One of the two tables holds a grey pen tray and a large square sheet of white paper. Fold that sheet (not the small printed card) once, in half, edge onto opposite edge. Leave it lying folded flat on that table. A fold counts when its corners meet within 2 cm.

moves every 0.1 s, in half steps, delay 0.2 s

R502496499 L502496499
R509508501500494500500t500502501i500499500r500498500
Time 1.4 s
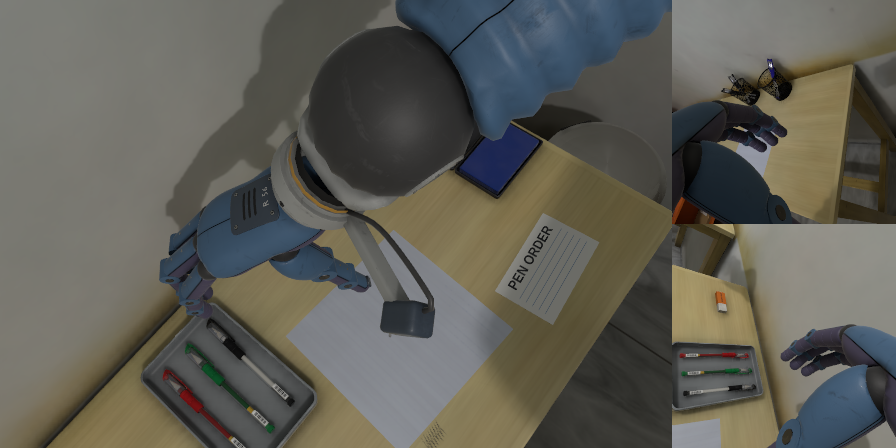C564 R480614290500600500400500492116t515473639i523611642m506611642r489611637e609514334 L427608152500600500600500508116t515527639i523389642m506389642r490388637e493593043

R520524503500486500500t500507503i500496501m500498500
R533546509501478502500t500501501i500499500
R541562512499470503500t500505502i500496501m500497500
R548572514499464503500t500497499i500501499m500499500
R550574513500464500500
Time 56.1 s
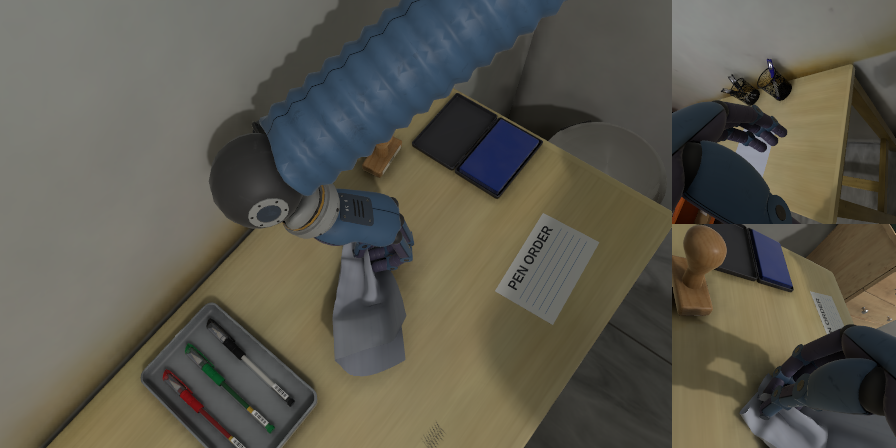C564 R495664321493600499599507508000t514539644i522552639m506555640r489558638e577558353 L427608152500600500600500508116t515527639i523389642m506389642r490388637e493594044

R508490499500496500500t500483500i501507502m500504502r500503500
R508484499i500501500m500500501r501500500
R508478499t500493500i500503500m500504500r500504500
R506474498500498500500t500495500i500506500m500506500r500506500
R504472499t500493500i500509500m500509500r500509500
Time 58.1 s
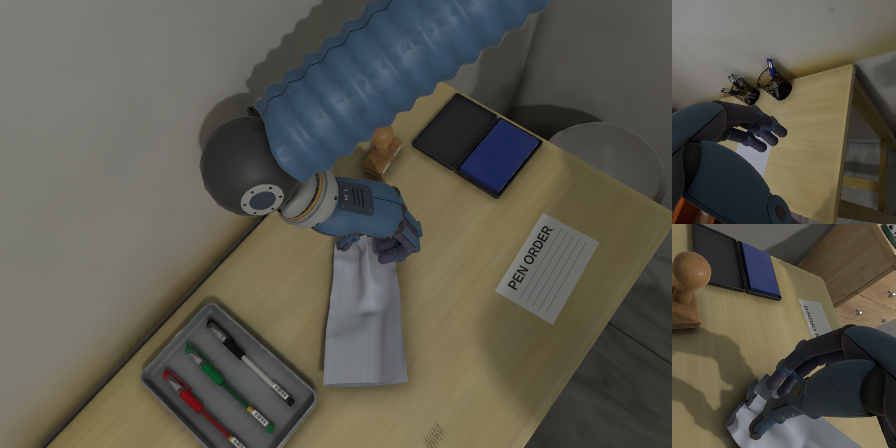C564 R495658320494600500599506508031t515519645i523565642m506566642r489566638e579553352 L427608152500600500600500508116t515527639i523389642m506389642r490388637e493594043

R502512499t500491499m500500501
R502512499
R504514499
R503512497
R501510497
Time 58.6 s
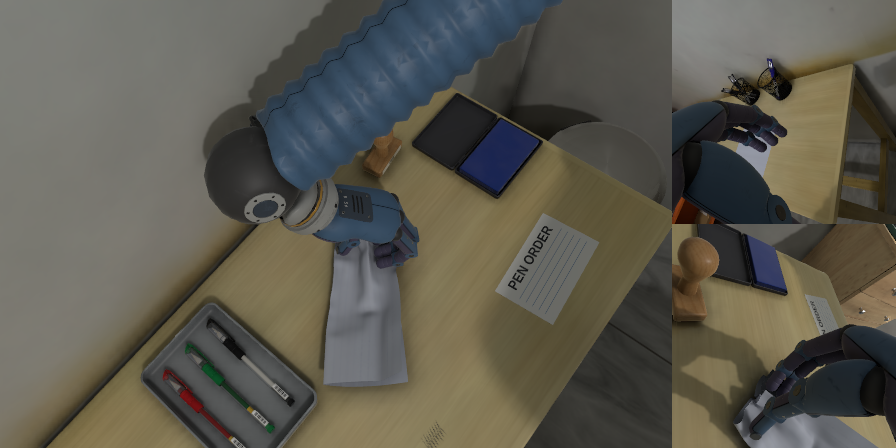C564 R495662320494600500599506508029t515520644i523564642m506564642r489565638e578556352 L427608152500600500600500508116t515527639i523389642m506389642r490388637e493594043

R502506499
R504506499t500498500i500502500m500501500r500501500
R504506499t500497500i500503501m500503501
R504504500500498500500t500497500m500503501
R507504502499498498500t500494500i500507502m500506501r500503500
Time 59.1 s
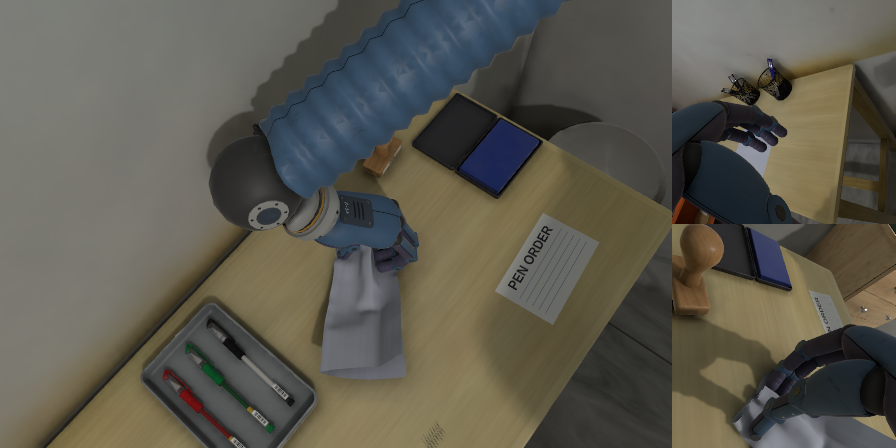C564 R495664320494600500599506508029t515519644i523563641m506564641r489565638e577558353 L427608152500600500600500508116t515527639i523389642m506389642r490388637e493593043

R509504501499496498500t500496500i501506502m500505501r500501500
R511504500t500493499i501511501m500509501r500504500
R510506498501498497500t500496500i501510502r500502500
R508504499501498497500t500493499i501514501m500510501r500505500
R509504501i501512502r500503500
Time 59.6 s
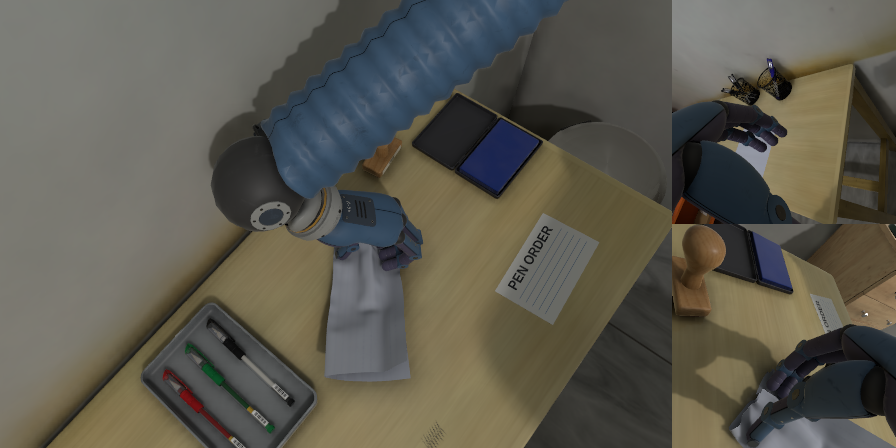C564 R496664320494600500599506510037t515513644i523565641m506567641r489568638e577557352 L427608152500600500600500508116t515527639i523389642m506389642r490388637e493594043

R511506500500496500500t500492499i501514501m500510501r500505500
R511504500t501493499i501513502m500509502
R511504500499498498500t501490499i501516502m499512502r500506500
R511506500i501514502m499510502r500504500
R511506500500498500500t500495499i501516501m499511501r500506500
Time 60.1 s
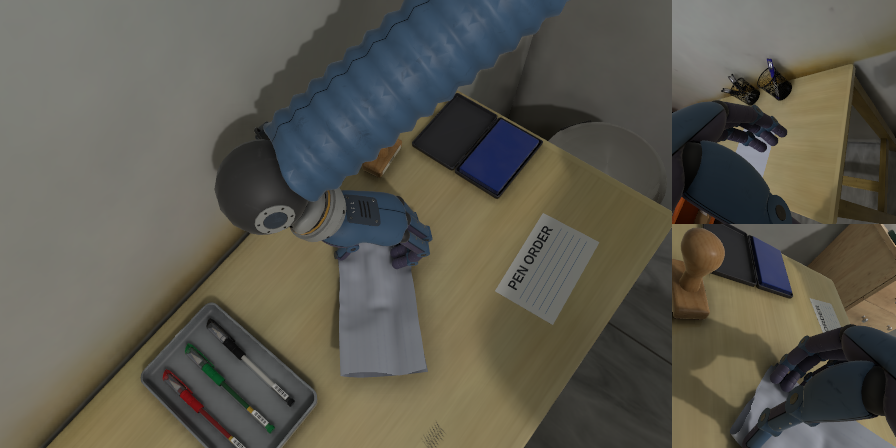C564 R497664321496600500599504512058t515504643i523576641m506578641r489575638e577556352 L427608152500600500600500508116t515527639i523389642m506389642r490388637e493594043

Rt500501500
R508506499
Rt500503500m500502501
Ri501505500m500500501
R504506499i501504500m500499501
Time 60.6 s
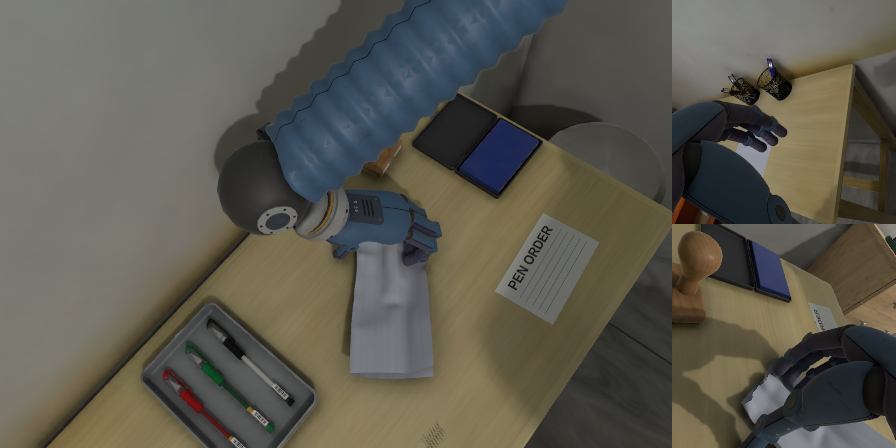C564 R499664321498600500599502513073t515500643i523587642m506588642r489582638e577556352 L427608152500600500600500508116t515527639i523389642m506389642r490388637e493594043

Ri501503501m500498502
Ri502501501m500497502
Ri502501501m500496502
Ri501500501m500495501
Ri501499501m499495501
R502506499t499494499i501504500m499499501r500504500
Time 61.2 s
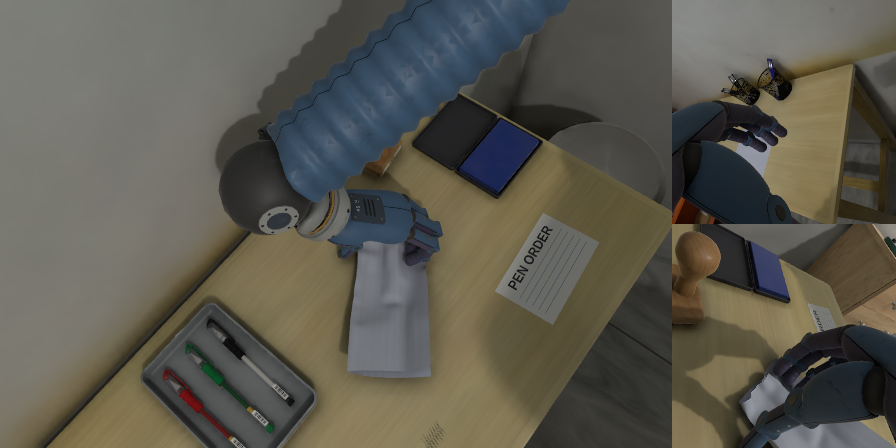C564 R499664321499600500599501513068t516503643i523586642m506586642r489582638e577556352 L427608152500600500600500508116t515527639i523389642m506389642r490388637e493594043

R502502499499498503500m499500501r500505500
R504500499
R504494499
R504488499m500501500
R503480497501500502500i499499500
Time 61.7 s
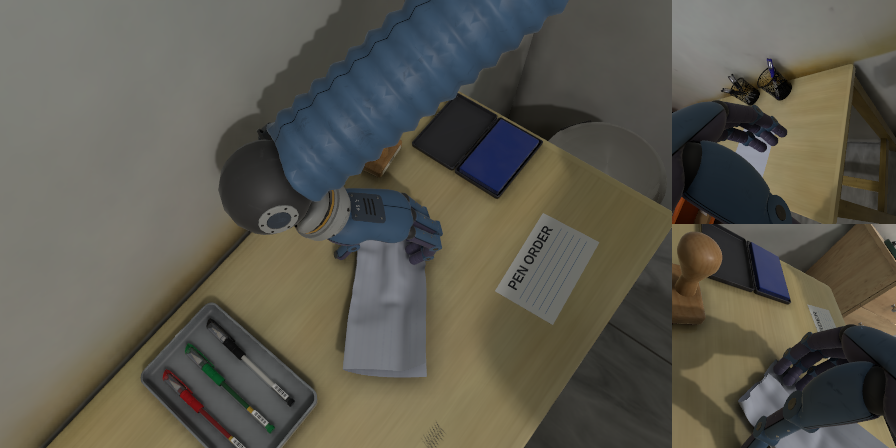C564 R499664321499600500599501514075t515497642i524588642m506585643r489587638e577555352 L427608152500600500600500509116t515527639i523389642m506389642r490388637e493594043

R503474497i499497500
R502470499
R502468499t500502501m500497500r500497500
R506468500499502503500t500503501i500496500
R511470500500502504500t500507501m500498499r500495500
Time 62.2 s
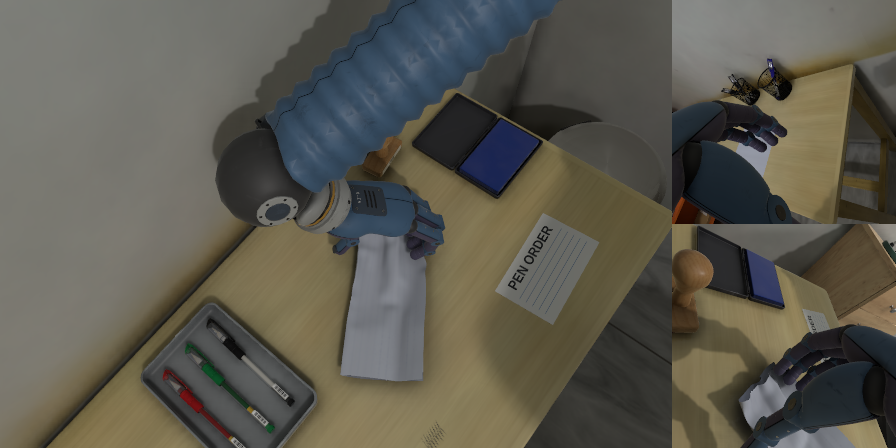C564 R499659321498600500599502514074t515497642i523587643m506586643r489587638e578551351 L427608152500600500600500508116t515527639i523389642m506389642r490388637e493594043

R511476500500502504500t500499499i500500499m500499499r500499500
R509484501501504502500t500501500i500498500m500496500r500497500
R509492501501504502500t500503500i500495500m500495500r500495500
R511496500499504503500t500507501i500492500m500493500
R511496500t500505501i500495500r500495500
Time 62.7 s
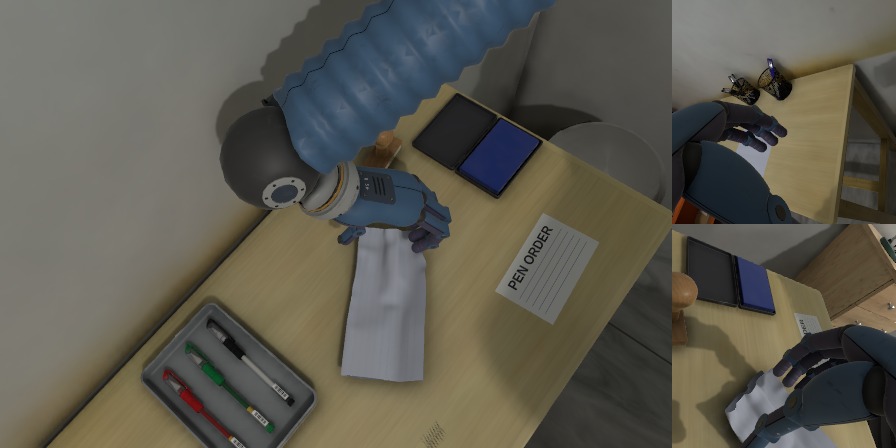C564 R501654322495600500599505512067t515500643i523583642m506581642r489582638e582545350 L427608152500600500600500509116t515527639i523389642m506389642r490388637e493594043

R511496500501502502500t500505501i500495500m500495500r500495500
Rt500502500i500498500m501500500
Rt500513502i499493499m500497500
Rt500499500i500499500m500499500
Rt500500499m500499500
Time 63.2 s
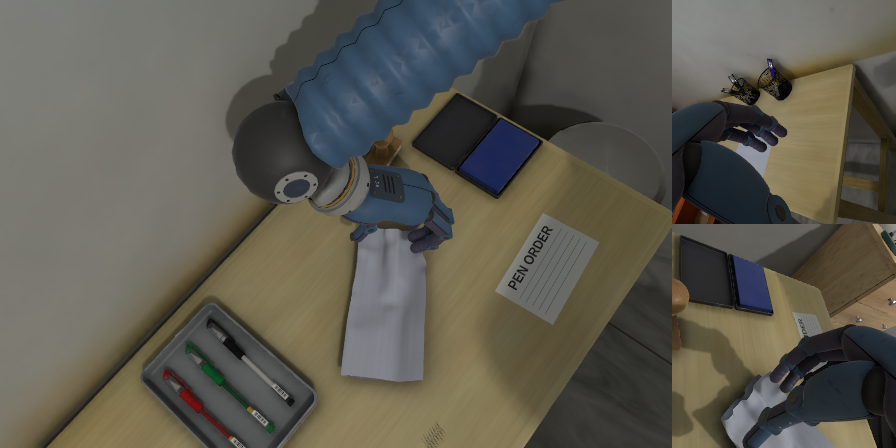C564 R503654322494600500599506510052t515508644i523575642m506575642r489574638e584542349 L427608152500600500600500508116t515527639i523389642m506389642r490388637e493594043

R503494492500504500500t500499499i501500500e489506500
R506492476499512498500t500502500i500499500
R508490458500518496500t500498500i500501500r500501500
R505492440500522496500m500501500
R501498429500522494500t500496499i500502500r500502500e470546512
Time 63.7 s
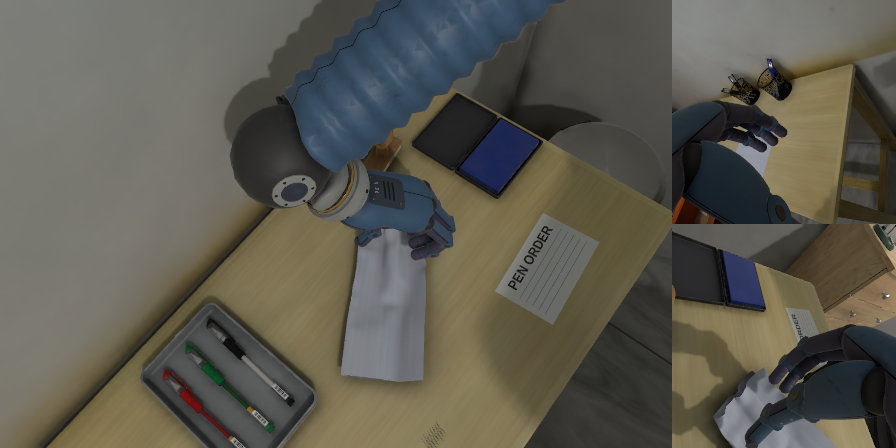C564 R503654319495600500600505504046t515512644i523572642m506574642r489574638e583542349 L427608152500600500600500508116t515527639i523389642m506389642r490388637e493594043

R498504423498518494500m500501500e464558512
R498508428498516494500e464564512
R499514441498510494500
R499520460499506496500
R500522478
